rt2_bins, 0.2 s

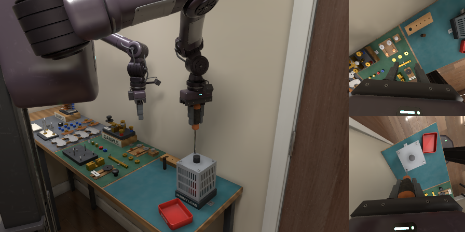R 473 82 294, 0 0 -100, -99 -15 0, 29. L 316 342 247, 0 0 -100, -9 -100 0, 44. Base. Camera 116 -721 647, 30 88 -36, 94 -33 -1

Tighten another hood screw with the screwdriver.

0 127 128 128 127 128 50 254 128 128 128 128 128 128 154 128 128 128
